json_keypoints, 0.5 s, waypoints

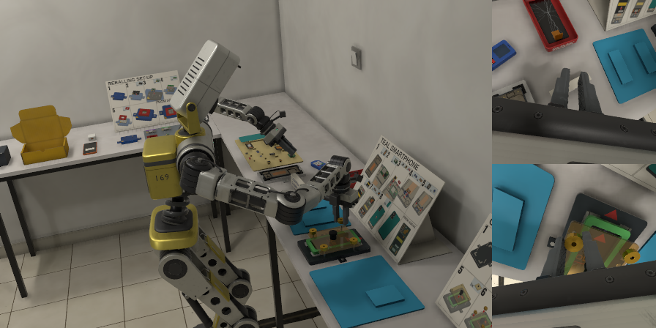R 514 -135 851, 0 1 -100, 67 -74 0, 25. L 425 277 948, 63 -33 -70, -47 -88 0, 14. Base. Camera 119 -1704 1835, 5 91 -42, 99 -10 -10
{"right": {"points": [513.8, -136.1, 971.1, 498.8, -118.6, 851.2, 528.9, -152.2, 851.0]}, "left": {"points": [349.9, 316.9, 1032.4, 417.2, 261.8, 948.0, 433.2, 292.0, 948.0]}, "base": [0.0, 0.0, 0.000]}

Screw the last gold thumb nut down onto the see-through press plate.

{"right": {"points": [513.6, -136.0, 962.1, 508.0, -117.0, 842.2, 519.7, -153.9, 842.1]}, "left": {"points": [349.8, 316.8, 1032.1, 417.1, 261.7, 947.7, 433.1, 291.9, 947.7]}}
